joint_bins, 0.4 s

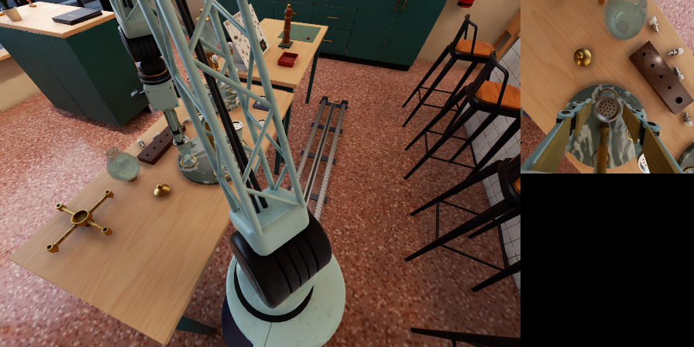R joints 33 27 124 0 29 -77, 539 -326 160, 0 0 -100, 70 -72 0, 72. Torso joints 54. Base. Camera 9 140 727, 24 -58 -78, -93 -38 0

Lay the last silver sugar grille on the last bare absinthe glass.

131 124 122 128 138 125 111 128 128 128 128
